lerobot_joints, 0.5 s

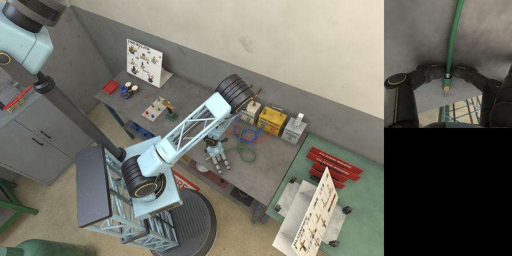R joints -8 62 20 130 59 -20 44, 440 199 2, 1 1 -100, 10 -99 -1, 10, tips 0 -18 157, 30 125 157, 0 15 159, -30 124 157. Torso joints 680. Base. Camera 278 -404 1344, 6 55 -84, 94 -32 -15
{"j1.pos": -7.8, "j2.pos": 61.8, "j3.pos": 19.7, "j4.pos": 129.6, "j5.pos": 58.6, "j6.pos": -20.1, "j7.pos": 44.4, "grip.pos": 7, "thumb_x.pos": 0.0, "thumb_y.pos": -17.8, "thumb_z.pos": 157.0, "index_x.pos": 30.3, "index_y.pos": 124.7, "index_z.pos": 157.0, "middle_x.pos": 0.0, "middle_y.pos": 15.5, "middle_z.pos": 158.9, "ring_x.pos": -30.3, "ring_y.pos": 124.4, "ring_z.pos": 157.3, "t1.pos": 679.7, "forward.pos": 0.0, "left.pos": 0.0, "turn_left.pos": 0.0}

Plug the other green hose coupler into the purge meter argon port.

{"j1.pos": -7.9, "j2.pos": 62.2, "j3.pos": 19.6, "j4.pos": 129.3, "j5.pos": 58.6, "j6.pos": -20.2, "j7.pos": 44.4, "grip.pos": 0, "thumb_x.pos": 0.0, "thumb_y.pos": 2.5, "thumb_z.pos": 144.2, "index_x.pos": 30.3, "index_y.pos": 115.2, "index_z.pos": 165.5, "middle_x.pos": 0.0, "middle_y.pos": -16.8, "middle_z.pos": 137.0, "ring_x.pos": -30.3, "ring_y.pos": 115.2, "ring_z.pos": 165.5, "t1.pos": 679.5, "forward.pos": 0.0, "left.pos": 0.0, "turn_left.pos": 0.0}
